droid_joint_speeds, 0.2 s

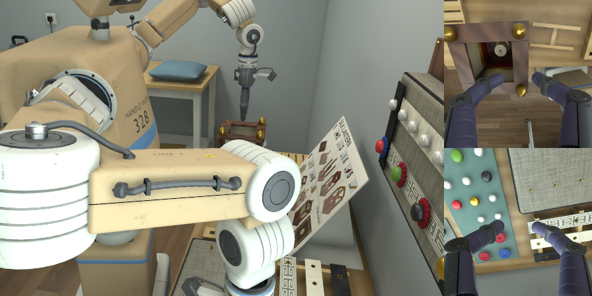R joints 134 75 -139 111 -80 8 57, 294 -484 173, -1 2 -100, 42 91 1, 36, tips 0 -26 146, 0 26 147. L joints 134 30 -123 113 -68 31 -113, 360 247 285, 0 1 -100, -19 -98 -1, 37, tips 0 27 146, 0 -26 146. Torso joints 598. Base. Camera 240 -801 668, 5 90 -43, 100 -4 3

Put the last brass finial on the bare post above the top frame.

[0.08, 0.65, -0.09, -0.71, -0.24, -0.31, -1.20, 0.71, 0.000, 0.000, 0.000, 0.000, 0.000, 0.000, 0.00, 0.00, 0.00, 0.00, 0.00, 0.00, -0.01, 0.71, 0.000, 0.000, 0.000, 0.000, 0.000, 0.000, 0.000, 0.000, 0.000, 0.00]
